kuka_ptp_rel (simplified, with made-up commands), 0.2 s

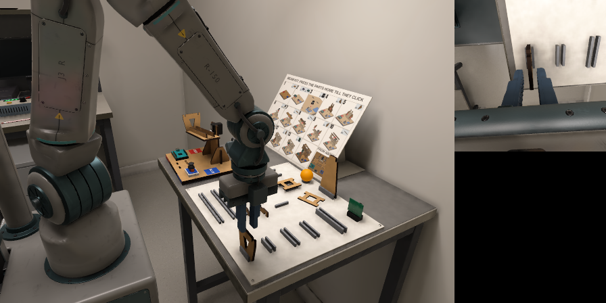R joints 56 12 40 135 -13 36 -98, 376 -110 958, 0 1 -100, 100 3 0, 18. Torso joints 527. Base. Camera 123 -554 1370, 38 82 -43, 90 -43 -1

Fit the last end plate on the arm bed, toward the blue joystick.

PTP_REL {A1 -0.09, A2 0.17, A3 -0.18, A4 -0.04, A5 -0.15, A6 0.01, A7 0.32}
